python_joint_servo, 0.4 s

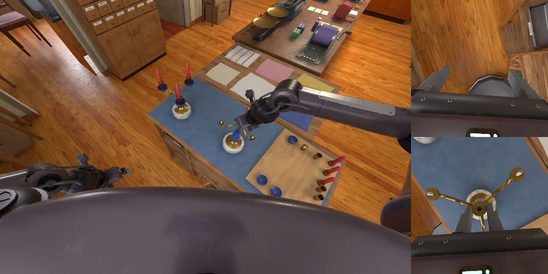R joints 79 47 -98 108 -56 -24 -62, 509 -126 978, 35 17 -92, 44 -90 0, 26. L joints 49 107 -105 137 -25 -40 -48, 233 394 922, 25 18 -95, 57 -82 -1, 110. Torso joints 847. Base. Camera 120 6 1540, 48 4 -88, 8 -100 0
right.servo_j([1.386, 0.817, -1.705, 1.878, -0.985, -0.415, -1.089])
right.gripper.move(0.026)
left.servo_j([0.858, 1.875, -1.828, 2.392, -0.437, -0.699, -0.837])
left.gripper.move(0.110)
torso.move(0.847)
base.move(0.000, 0.000, 0.000)

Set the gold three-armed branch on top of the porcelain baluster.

right.servo_j([1.375, 0.809, -1.724, 1.862, -0.955, -0.423, -1.105])
right.gripper.move(0.020)
left.servo_j([0.857, 1.876, -1.828, 2.392, -0.436, -0.699, -0.838])
base.move(0.000, 0.000, 0.001)
